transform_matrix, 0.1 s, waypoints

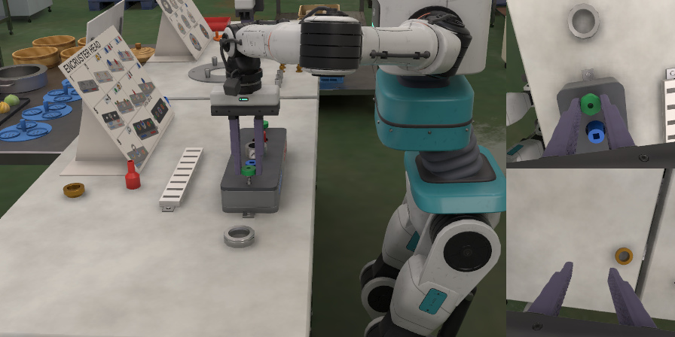R 460 -350 173, 0 0 -100, 0 -100 0, 55. L 403 226 91, 0 0 -100, 100 -1 0, 30. Base. Camera 249 1441 633, 11 -91 -41, -99 -10 -4
right matrix: 1.000 -0.004 0.003 0.460 -0.004 -1.000 -0.001 -0.350 0.003 0.001 -1.000 0.173; gripper: 0.055
left matrix: 0.005 1.000 0.002 0.403 1.000 -0.005 0.002 0.226 0.002 0.002 -1.000 0.091; gripper: 0.030
base: 0.000 0.000 0.000

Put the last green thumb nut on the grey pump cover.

right matrix: 1.000 -0.020 0.000 0.460 -0.020 -1.000 -0.003 -0.350 0.000 0.003 -1.000 0.173
left matrix: 0.004 1.000 0.005 0.403 1.000 -0.004 0.000 0.225 0.000 0.005 -1.000 0.084; gripper: 0.021
